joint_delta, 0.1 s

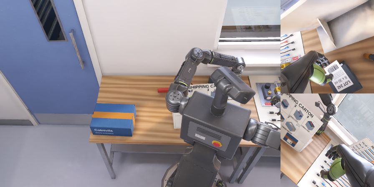R joints 36 97 -24 139 96 -57 12, 333 -271 1088, -1 0 -100, 82 57 -1, 50, tips 15 14 124, 21 80 126, 4 79 126, -12 80 122, -28 82 109. L joints 97 6 -115 71 106 -70 -73, 522 34 944, 41 43 -81, 55 59 59, 32, tips 15 -24 124, 21 -70 125, 4 -71 125, -12 -71 122, -27 -73 109. Torso joints 469. Base. Camera -715 -76 2331, 51 34 -79, 48 -88 -7

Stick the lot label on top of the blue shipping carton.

R500499501500500499501500t500500500m500500500r500500500l500500499 L476493494495482517508501t500500500l500500500 B500500500
